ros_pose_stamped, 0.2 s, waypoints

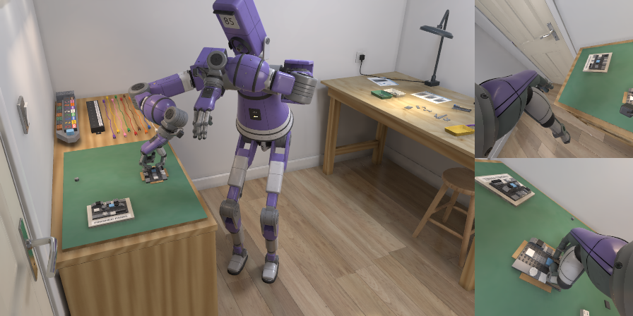R 485 -277 31, 0 0 -100, 59 -81 0, 4, tips 18 33 106, 19 61 107, 6 44 72, -10 40 65. L 532 -38 250, 0 0 -100, -100 0 0, 96, tips 15 12 123, 21 -106 124, 4 -106 125, -13 -107 122. Base. Camera 1662 456 766, -84 -28 -46, -31 95 0
right_pose: {position: {x: 0.4849, y: -0.2772, z: 0.0314}, orientation: {x: -0.950, y: -0.311, z: -0.002, w: 0.001}}
right_gripper: {position: 0.0041}
right_thumb: {thumb_x: 0.0178, thumb_y: 0.0333, thumb_z: 0.1059}
right_index: {index_x: 0.0186, index_y: 0.0610, index_z: 0.1072}
right_middle: {middle_x: 0.0063, middle_y: 0.0437, middle_z: 0.0717}
right_ring: {ring_x: -0.0099, ring_y: 0.0401, ring_z: 0.0647}
left_pose: {position: {x: 0.5322, y: -0.0384, z: 0.2501}, orientation: {x: 0.707, y: -0.707, z: 0.000, w: 0.000}}
left_gripper: {position: 0.0960}
left_thumb: {thumb_x: 0.0151, thumb_y: 0.0120, thumb_z: 0.1231}
left_index: {index_x: 0.0211, index_y: -0.1057, index_z: 0.1242}
left_middle: {middle_x: 0.0040, middle_y: -0.1063, middle_z: 0.1253}
left_ring: {ring_x: -0.0125, ring_y: -0.1069, ring_z: 0.1216}
base: {forward: 0.0000, left: 0.0000, turn_left: 0.000}

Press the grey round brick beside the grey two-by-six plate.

right_pose: {position: {x: 0.4969, y: -0.3006, z: 0.0384}, orientation: {x: -0.945, y: -0.327, z: -0.002, w: 0.001}}
right_gripper: {position: 0.0115}
right_thumb: {thumb_x: 0.0178, thumb_y: 0.0283, thumb_z: 0.1069}
right_index: {index_x: 0.0184, index_y: 0.0661, index_z: 0.1078}
right_middle: {middle_x: 0.0063, middle_y: 0.0431, middle_z: 0.0747}
right_ring: {ring_x: -0.0099, ring_y: 0.0402, ring_z: 0.0656}
left_pose: {position: {x: 0.5322, y: -0.0387, z: 0.2500}, orientation: {x: 0.707, y: -0.707, z: 0.000, w: 0.000}}
base: {forward: -0.0001, left: 0.0000, turn_left: 0.000}
